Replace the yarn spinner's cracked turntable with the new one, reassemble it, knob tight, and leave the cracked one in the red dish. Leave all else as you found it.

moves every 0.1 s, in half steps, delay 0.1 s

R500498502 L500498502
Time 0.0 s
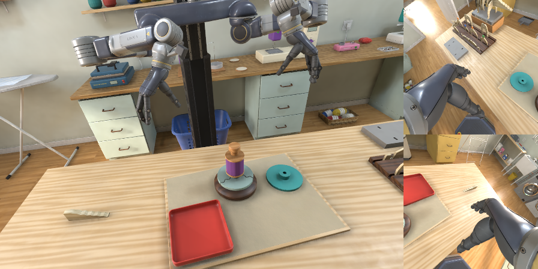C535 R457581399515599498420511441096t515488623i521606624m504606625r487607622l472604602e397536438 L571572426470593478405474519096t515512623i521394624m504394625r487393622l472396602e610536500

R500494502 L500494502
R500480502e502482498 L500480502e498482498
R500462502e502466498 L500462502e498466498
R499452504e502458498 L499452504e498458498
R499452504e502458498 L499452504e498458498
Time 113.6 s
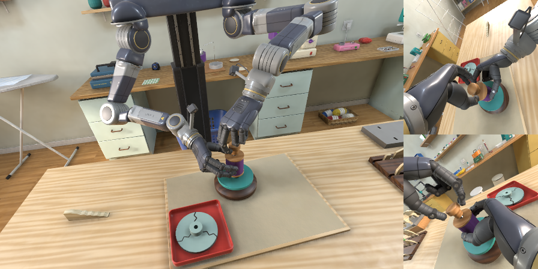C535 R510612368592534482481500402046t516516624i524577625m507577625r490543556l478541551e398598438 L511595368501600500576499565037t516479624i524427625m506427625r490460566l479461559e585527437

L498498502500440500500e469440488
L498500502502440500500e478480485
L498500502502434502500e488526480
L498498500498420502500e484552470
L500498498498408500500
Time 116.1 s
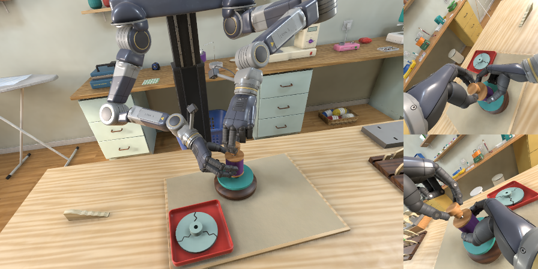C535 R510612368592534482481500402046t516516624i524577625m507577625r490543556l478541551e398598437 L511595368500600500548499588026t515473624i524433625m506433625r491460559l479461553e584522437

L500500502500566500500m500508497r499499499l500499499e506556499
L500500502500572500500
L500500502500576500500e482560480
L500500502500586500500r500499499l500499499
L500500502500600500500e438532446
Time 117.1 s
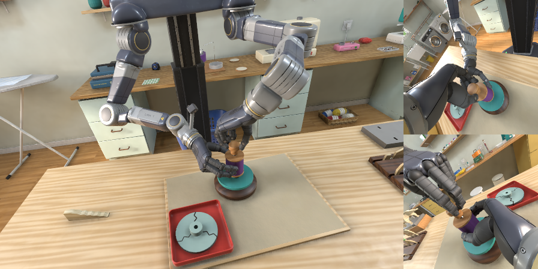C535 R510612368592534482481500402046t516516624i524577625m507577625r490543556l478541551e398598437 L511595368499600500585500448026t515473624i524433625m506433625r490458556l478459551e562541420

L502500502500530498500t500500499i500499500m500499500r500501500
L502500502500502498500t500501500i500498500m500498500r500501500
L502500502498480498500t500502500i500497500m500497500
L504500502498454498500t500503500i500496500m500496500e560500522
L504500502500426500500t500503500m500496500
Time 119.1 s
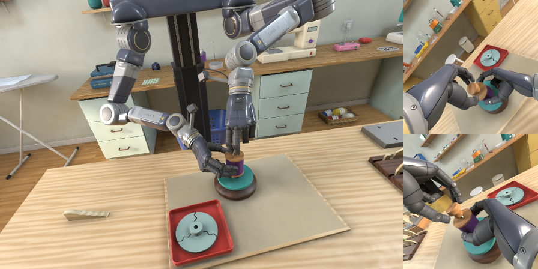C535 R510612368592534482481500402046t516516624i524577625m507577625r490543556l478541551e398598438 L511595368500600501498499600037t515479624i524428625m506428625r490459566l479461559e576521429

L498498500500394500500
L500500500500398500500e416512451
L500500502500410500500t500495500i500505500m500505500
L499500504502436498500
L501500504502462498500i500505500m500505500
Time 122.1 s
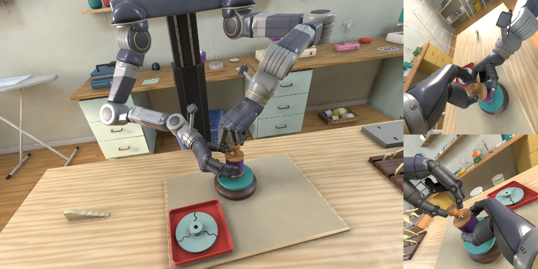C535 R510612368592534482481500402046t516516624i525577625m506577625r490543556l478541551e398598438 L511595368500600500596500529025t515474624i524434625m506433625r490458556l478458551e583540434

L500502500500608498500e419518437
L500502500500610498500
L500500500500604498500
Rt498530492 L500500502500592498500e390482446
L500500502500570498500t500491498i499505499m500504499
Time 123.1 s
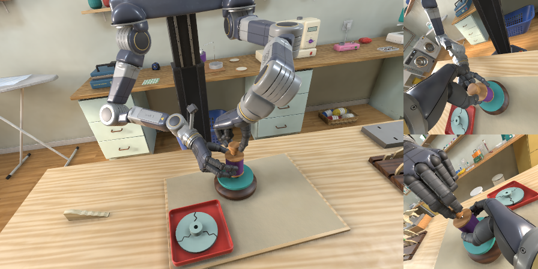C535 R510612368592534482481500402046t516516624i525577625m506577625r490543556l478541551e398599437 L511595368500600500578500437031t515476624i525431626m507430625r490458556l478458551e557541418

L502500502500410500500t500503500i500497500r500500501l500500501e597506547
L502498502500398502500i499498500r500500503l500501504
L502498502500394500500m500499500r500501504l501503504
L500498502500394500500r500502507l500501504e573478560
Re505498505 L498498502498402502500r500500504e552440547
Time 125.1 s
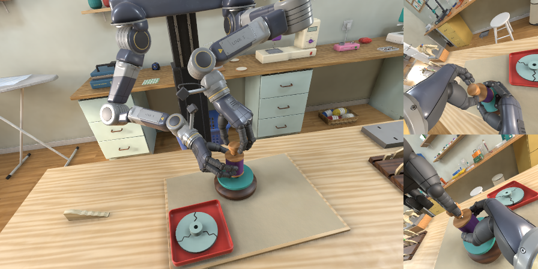C535 R510612368592534482481500402046t516516624i525577625m506577625r490543556l478541551e398598438 L511595368500600500422500562033t515478624i524430626m507429626r490460566l479461560e559523419

L502500502500482500500t500495500i500506500m500505500
L502500502502502500500t500501500i500506500m500506500
L500500502502524500500t500494499i499503499m500503499l500500499e517488508
L500502502500548500500t501486497i499505498m499504498r500500497l500500498
L499502504500576500500t501480494i499507497m499506496l501500497e561480530
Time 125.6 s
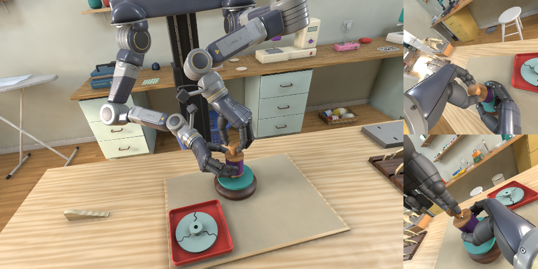C535 R510612368592534482481500402046t516516624i525577625m506577625r490543556l478541551e398598438 L511595368500600500422500562027t516476625i524434626m507434626r490460566l479461559e556523418

L502500502500598500500t501482495i499508497r500500497
L502500502500606500500t500482495i499510497m500509497r500500497l501499497e588490554
L502500502500606500500r500500497
L502500502500594500500r500500497l500500498e562490550
L502500502500578502500r500500497l500500498
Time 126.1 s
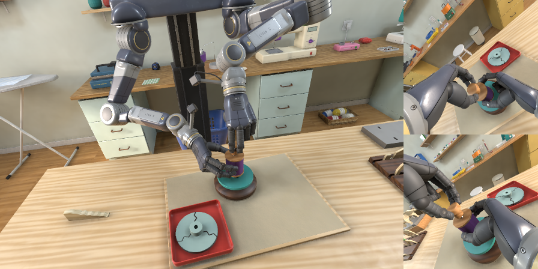C535 R510612368592534482481500402046t516516624i525577625m506577625r490543556l478541551e398598438 L511595368501600501510499599025t516474624i525434625m506433625r490460561l479461555e578519432

L502500502500570500500e533504528
L502500500500566500500r500499497l500499498
L502500500500564502500
L502500500500562502500
L502500500500564500500r499499499l500499499e506554499
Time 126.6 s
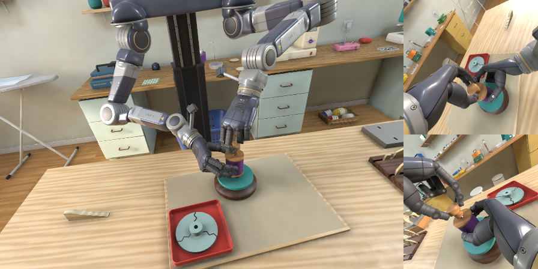C535 R510612368592534482481500402046t516516624i525577625m506577625r490543556l478541551e398598438 L511595368500600500562500578025t516474624i525434625m506433625r490459557l479460552e585523437

L502500500500570500500
L500500500500574500500
L500500498502584500500r500498499l500499499e464552465
L502500500502598498500
L500500500500606500500e419522437
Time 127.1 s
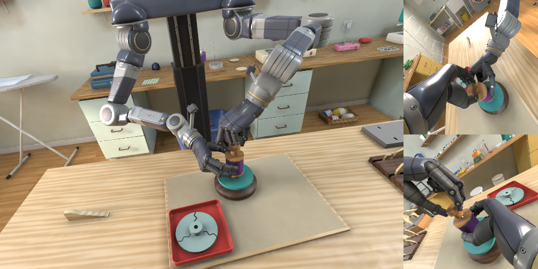C535 R510612368592534482481500402046t516516624i525577625m506577625r490543556l478541551e398599437 L511595368500600500600500507025t516474624i525434625m506433625r490457556l478458551e579541431

L500502500502608500500
L500500500502604498500
L500500500500592498500e388486447
L500500502500566500500t499491498i499505499m500505499
L500500502500532498500t500501500i500501500m500501500
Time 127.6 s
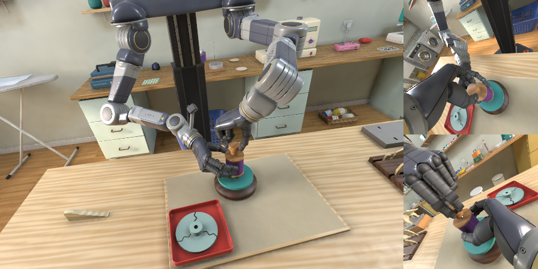C535 R510612368592534482481500402046t516516624i525577625m506577625r490543556l478541551e398598438 L511595368499600500573500432025t516474624i525434625m506433625r490457556l478458551e557541418

L500500502500510498500t500502500i500499500m500499500
Lt500502500i500497500m500497500
Lt499503500i500496500m500496500
Lt499504500i500495500m500495500r500501502l500501501
Lt499503500i499496500r500500504l501503503
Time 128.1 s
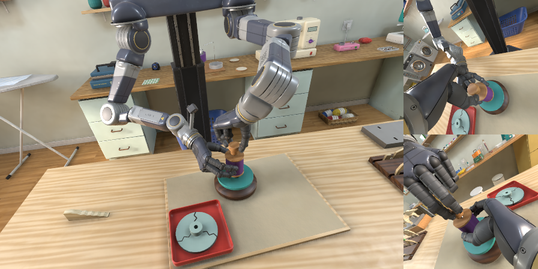C535 R510612368592534482481500402046t516516624i525577625m506577625r490543556l478541551e398598438 L511595368500600500567500426034t516478624i525429626m506429626r490457556l478458551e552540416

Li499498500r500501504l500501504
L500498502500494500500r500502506l500501503
Ri497484497m500485496 L500498502500482500500r500502505l501501505
L502500502500458500500r500500503
L504500502500428500500r500500502l501500504e584508535
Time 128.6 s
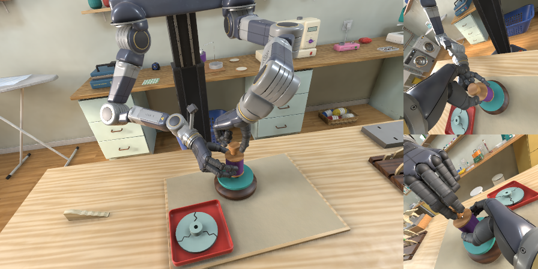C535 R510612368592534482481500402046t516516624i524577625m506577625r490543556l478541551e398598438 L511595368500600500574500433038t516480624i524427626m506427626r490459564l479461557e554540417

L502500502500408500500r500500502l500500502
L502500502500396500500e601500561
L500498502498394502500
L500498502498394502500e575470560
L498496502498404502500e551442545
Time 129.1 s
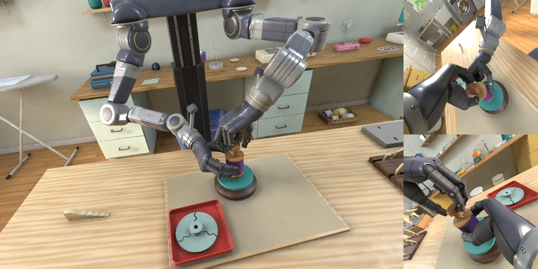C535 R510612368592534482481500402046t516516624i524577625m507577625r490543556l478541551e398599438 L511595368501600500598499518038t516480624i524427626m506427626r490459566l479461559e579541430

Re502496500 L500498502500420502500e523428525
L500500502500432502500
L500502502500436500500
L498498502500438500500
L498498502500440500500e467434490
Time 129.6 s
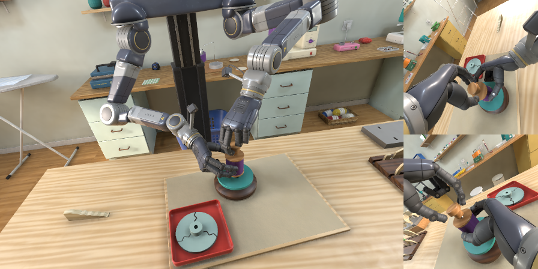C535 R510612368592534482481500402046t516516624i524577625m507577625r490543556l478541551e398598437 L511595368501600500563500578038t516480624i524427626m506427626r490459566l479461560e584522437

L498498502500440502500e477478487
L498500502500434502500e488524480
L500498500500420500500e482550467
L500498498500408500500
L498498498500400500500
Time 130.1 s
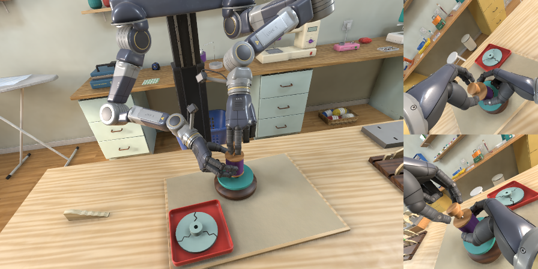C535 R510612368592534482481500402046t516516624i524577625m507577625r490543556l478541551e398598437 L511595368500600501502499600038t516480624i524427626m506427626r490459566l479461560e579519432

L498500500500394500500e417510443
L500500500500396500500
L502500502500406498500t499496500i500505500m500505500e417518457
L501500504500430498500t499495500i500506500m500506500
L499500504500458498500t500495500i500506500m500506500
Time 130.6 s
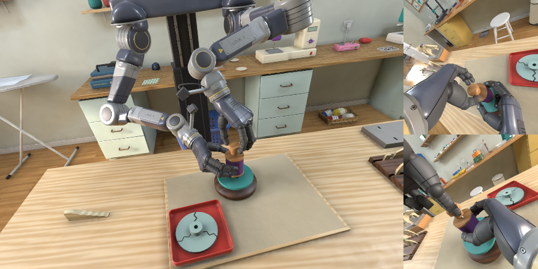C535 R510612368592534482481500402046t516516624i524577625m507577625r490543556l478541551e398598437 L511595368500600499419500559031t515477624i524431626m506431626r490459566l479461560e556524418

L500500502502482500500t500495500i500506500m500506500
L500500502502502500500t501500500i500501500m500501500
L500500502500524500500t501493499i499504499m500503499l500500499
L500500502500548500500t501486497i499506498m500506497r500500497l501500498e536484517
L500500500500576500500t501482495i498509497m500509496l501500497
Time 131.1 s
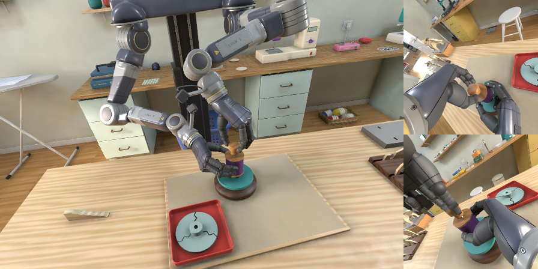C535 R510612368592534482481500402046t516516624i524577625m507577625r490543556l478541551e398598437 L511595368500600500422500562027t515475625i524433626m506433626r490459566l479461559e556524418

L502500500500598500500r500500497e583482545
L502500502500606502500t501482495i499510498m500509497r500500497l501500497
L502500502500606500500r500500497e581496557
L500500502500592500500l500499498e556486548
L500500502500578500500i498510497r500500497l500500498
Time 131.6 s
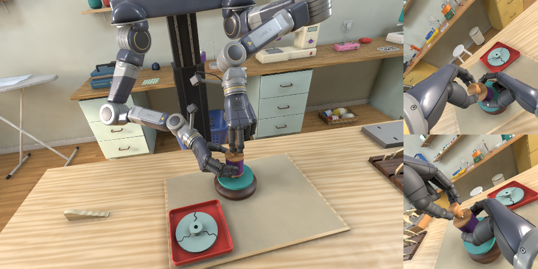C535 R510612368592534482481500402046t516516624i524577625m507577625r490543556l478541551e398598437 L511595368500600500510500600025t515474624i524434626m506434625r490459560l479461555e578519432

L500500502502570500500e535508529
L502500502502566502500t500482495r500499497l500499498
L502500502500564502500
L502500502500564500500e515552506
L502500500500566500500r499499499l500499499e506554499
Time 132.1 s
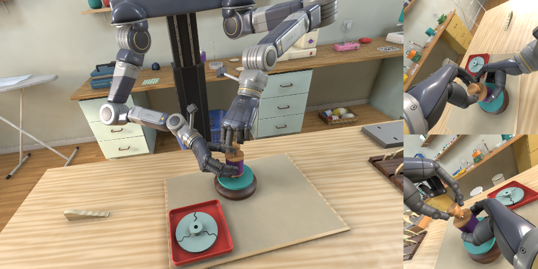C535 R510612368592534482481500402046t516516624i524577625m507577625r490543556l478541551e398598438 L511595368500600500563500578025t515474624i524434626m506434625r490459557l479460552e585524437

L500500500502572500500
L500500500502574500500
L502500500502584500500r500499499l500499499e462552465
L502500500502598500500
L500502500502608500500e416514435
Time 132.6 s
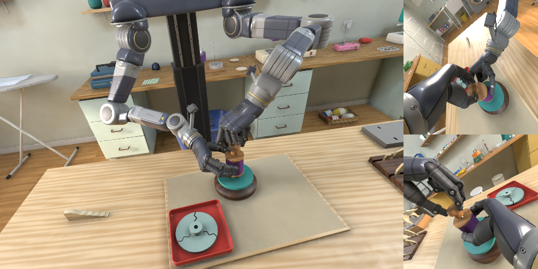C535 R510612368592534482481500402046t516516624i524577625m507577625r490543556l478541551e398598438 L511595368500600500599500515025t516474624i524434626m506434625r490458556l478458551e582540433

L500502502502610498500
Rt497530492i499485497 L500500502502602498500
L500500502502590498500t499484495
L500500502502562498500t499492498i499505499m500504499
L502500502502530498500t500501500i500499500m500499500
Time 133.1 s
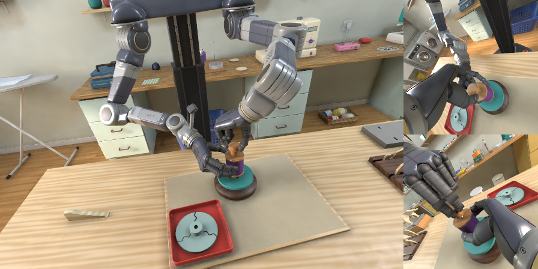C535 R510612368592534482481500402046t516516624i525577625m507577625r490543556l478541551e398598437 L511595368500600499572500431025t516474624i524434626m506434625r490457556l478458551e557541418

L502500502500502500500t500502500i500498500m500498500e493490495
L502500502500480500500t500503500i500497500m500497500e522496505
L502500502500454498500t500504500i500497500m500497500
L499500504500426498500i500495500m500496500r500501502l500501502
L499500504500406500500r500501504l500501503e600508551
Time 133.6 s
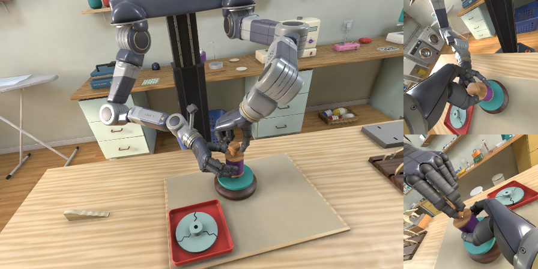C535 R510612368592534482481500402046t516516624i525577625m507577625r490543556l478541551e398598437 L511595368501600499584499445034t516478624i524429626m506430626r490457556l478458551e558540418

L501498504500396502500t499501500i500498499r500503505l501502506
L501496504500394502500i500501499r500501506l500501504e589490564
L498498502500394502500r500500504
L498498502500406502500r500500504l500500502e543442540
L498498502498422502500r500500502
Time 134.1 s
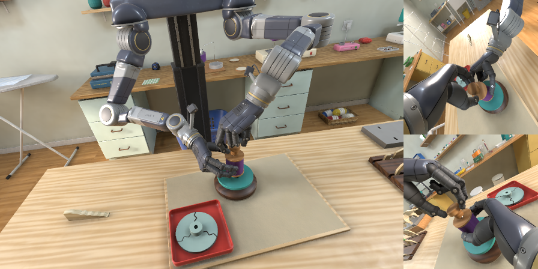C535 R510612368592534482481500402046t516516624i525577625m507577625r490543556l478541551e397599437 L511595368501600500593499538037t515479624i524427625m506427626r490459563l478460556e583539434

L498500502498432502500r500500502e504422513
L498500502500436502500l501500501
Rt498530493 L498498502500438500500r500500501l501500501
L498498502500440500500e469442490
L498498502500440502500l500501501e481488488
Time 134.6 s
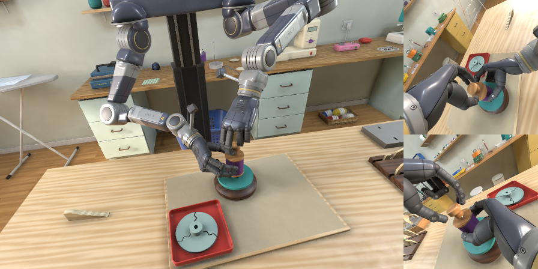C535 R510612368592534482481500402046t516516624i525577625m507577625r490543556l478541551e398598437 L511595368501600500553500585037t515479624i524427625m506427626r490459566l479460558e582516436

L500500502502434502500e490530481
L500498500500420502500e484548470
L500498498498406500500
L498498498498398500500
L498500498500394500500e417512443
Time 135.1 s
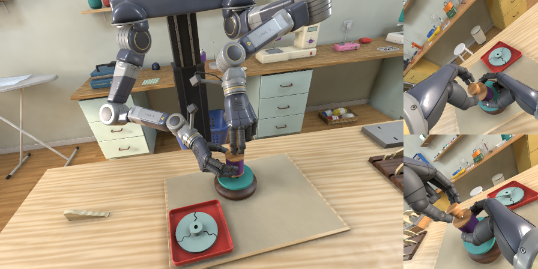C535 R510612368592534482481500402046t516516624i525577625m507577625r490543556l478541551e398598437 L511595368500600500481500598037t515479624i524427625m506427626r490460566l478461559e576520430

L500500500500396500500
L500500502500408498500t500495500i500504500m500506499e422516460
L499500504502434498500
L499500504502460500500
L501500504502482500500t500501500i500504500m500505500
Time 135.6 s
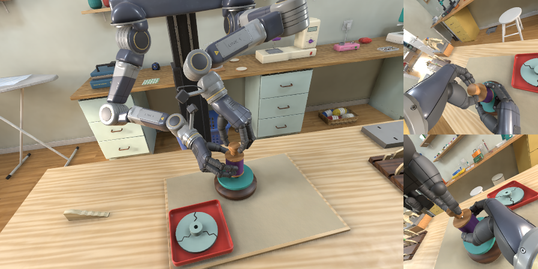C535 R510612368592534482481500402046t516516624i525577625m507577625r490543556l478541551e398598437 L511595368500600500417500555030t515476624i524431625m506432625r490460566l478461559e556524418

Lm500499500
L500500502500500500500i500504500m500499500
Lt500498500i499500500m500501500
L500500502t501491499i499502500m500505499r500500499l501500499
Rt499530492 L500500502500502500500t501487497i499505499m500507498r500500497l501500497
L500500500500508500500
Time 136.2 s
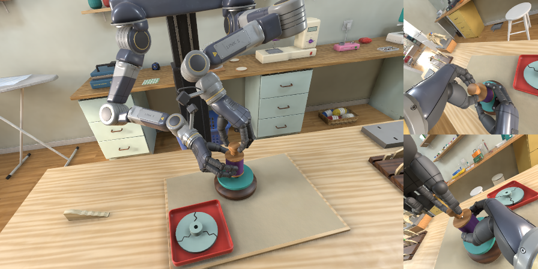C535 R510612368592534482481500402046t516516624i525577625m507577625r490543556l478541551e398598437 L511595368500600500414500551027t515475624i524433625m506433625r490460566l479461559e554525417

L500500500500528500500r500500497
L502498500500550500500m500507498r500500497l501499498e538484517
L502498500500578500500t501489497i499506498l501499498
L500500502500598500500t500488497r500500497l500499498e581482545
L500500502500606502500r500500497l500500498
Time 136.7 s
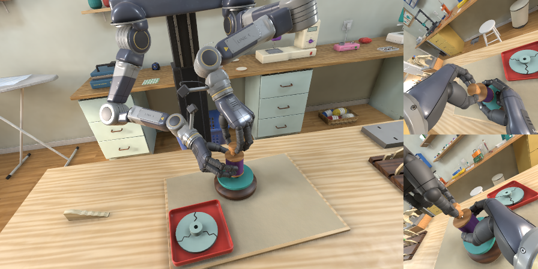C535 R510612368592534482481500402046t516516624i525577625m507577625r490543556l478541551e398598437 L511595368500600500448500585026t516475624i524434625m506434625r490460561l479460555e563523421

L500500502500606502500t500487497l500500498e579496557
L499500504500592500500t500485497r500499497l500499498e556486548
L499500504500576500500t500484496i499507498m500507497
L500500502502570500500m500508497l500499499e533506528
L500500500502568502500r499499499l500499499
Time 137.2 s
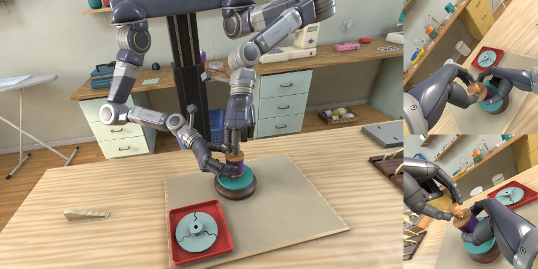C535 R510612368592534482481500402046t516516624i525577625m507577625r490543556l478541551e398598437 L511595368501600501538499593026t515474624i524433625m506433625r490459557l479459552e582520435

L500500500500564502500
L502500502500564500500e515552506
L500500500500568500500r500499499e508556501
L500500500498572500500
L500500502498576500500
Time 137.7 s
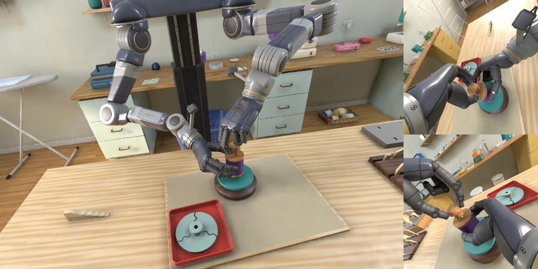C535 R510612368592534482481500402046t516516624i525577625m507577625r490543556l478541551e398598437 L511595368500600500581500558026t516474624i524433625m506434625r490458556l478458551e586531437

L500500500500586498500e460546463
L500500500500600498500
L500500500500608500500e414518434
L500500502500610500500
L500500502500602498500
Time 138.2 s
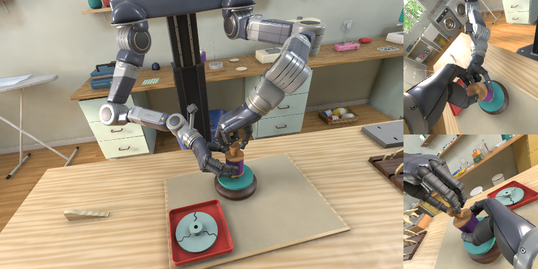C535 R510612368592534482481500402046t516516624i525577625m507577625r490543556l478541551e398598437 L511595368499600500596501473026t516474624i524433625m506433625r490458556l478458551e573542426

L500500502500588498500t499487496i499507498r500499500e390484450
L500500502500560498500t499494499i500503500m500503499
L500498502500528498500t500501500i500499500m500499500r500501500
L502498502499500496500t500501500i500498500m500498500r500501500
L502500502499478496500t500502500i500497500m500497500
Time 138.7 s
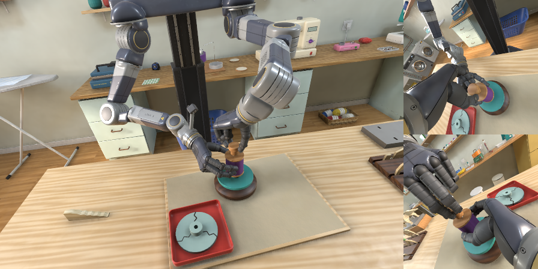C535 R510612368592534482481500402046t516516624i525577625m507577625r490543556l478541551e398598438 L511595368499600500567501426028t516475624i524432625m506433625r490458556l478458551e552540416

L502500502500450498500t500503500i500496500m500496500e559508524
L502500502500424500500i500498500
L504500502498406500500e602506551
L502498502498396500500t499501500i500499500m500498500r500500503l501502502
L500498502500392502500r500501504l501502505e587490564
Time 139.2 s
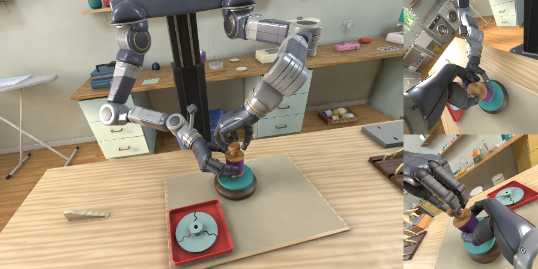C535 R510612368592534482481500402046t516516624i525577625m507577625r490543556l478541551e398598437 L511595368501600500600499491035t516479624i524429625m506428625r490458557l478459551e575542428

L500498502498394502500r500501507l500501504e569466557
L500498502498406502500l500501503e543440540
L500500502500424502500r500501505
L500500502500434500500r500500502l500500502e499422508
L498500502500436500500r500500502l500500502
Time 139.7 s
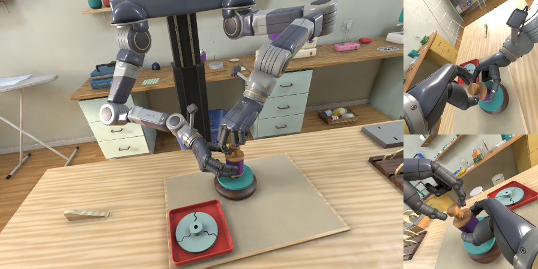C535 R510612368592534482481500402046t516516624i525577625m507577625r490543556l478541551e398598437 L511595368500600500574499567037t515479624i524428625m506427625r490460565l478461556e585526437

L498500502500438500500
L500500502500440500500l500500502e473448490
L498498502500440502500l501500502e483492488
L498500502500432502500e492534481
L500498500500418500500e482550467
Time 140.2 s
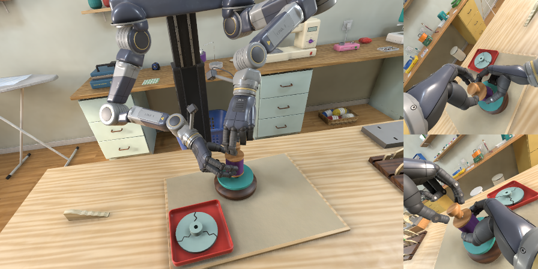C535 R510612368592534482481500402046t516516624i525577625m507577625r490543556l478541551e398598437 L511596368500600501524499597037t515479624i524428625m506427625r490459566l479461559e580517434

L502498498498406500500
L498498500498398500500e428514444
L498498500500394500500
L500500500502396500500e410514448
L500500502502410498500t500495500i500504500m500505500
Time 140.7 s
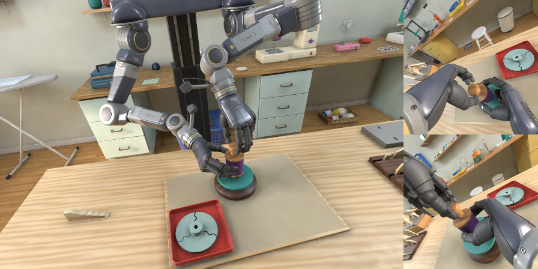C535 R510612368592534482481500402046t516516624i525577625m507577625r490543556l478541551e398598437 L511595368499600500443500582037t515479624i524428625m506427625r490459566l479461560e567523423

L499500504500436498500
L499500504500462500500i500504500m500505500
L502500502500484500500t500501500i500504500m500505500
Li500504500m500501500
Li500505500
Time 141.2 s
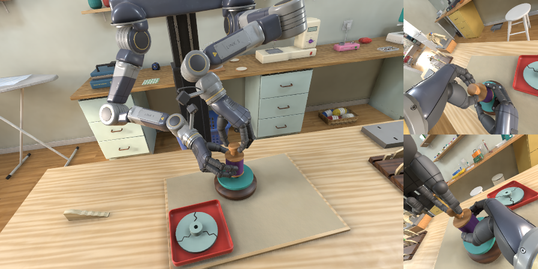C535 R510612368592534482481500402046t516516624i525577625m507577625r490543556l478541551e398598437 L511595368500600499414500551029t515477624i524434625m506432626r490459566l479461560e555526417

L500500502502500500500t500494499i499501500m500503499
Lt501488498i499503499m500506498r500500497l500500498
Lt501489498
L500500502500504500500t501486497i499507498m500507498r500500497l501500497
L500500502500516500500t501481495i499510497m500510496r500500497
L502500502500534500500r500500497l501500498e525486511
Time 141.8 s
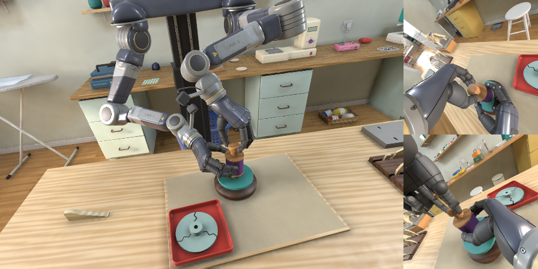C535 R510612368592534482481500402046t516516624i525577625m507577625r490543556l478541551e398598437 L511595368500600500415500552026t515474624i524433625m506433625r490459563l479461557e555526417

L502500502500558500500t501479494i498511497m499512496r500500497l500500498
L502500502500576500500i498511497r500500497l500500498e561486530
L502500502500586500500t502476493i498512497m499513496l500500498
L502500502500592500500t502474491i498513496m500514495r500499497l500499498e573492546
L502500502500592502500t502472490i498514495m500514494l500499498
